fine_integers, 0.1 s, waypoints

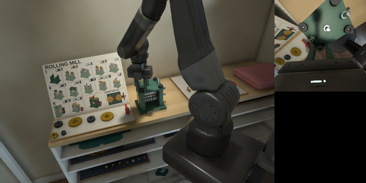R 435 -47 150, 0 0 -100, -88 -48 0, 31. Camera -110 457 629, 63 -55 -55, -70 -71 -9
43491,-4698,14981,27026,-16005,41,3058

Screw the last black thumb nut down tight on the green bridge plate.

43497,-4699,14907,30139,-8861,31,3058
